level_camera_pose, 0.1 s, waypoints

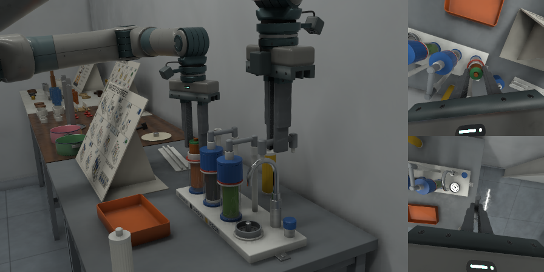R 118 214 697, 0 100 0, 44 0 -90, 10. L -34 316 1051, -1 100 0, -78 0 62, 36. Base. Camera 468, -1 27 96, 100 4 0
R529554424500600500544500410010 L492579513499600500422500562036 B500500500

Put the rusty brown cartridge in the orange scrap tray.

R529554424500600500544500410000 L492570513500600500421500561028
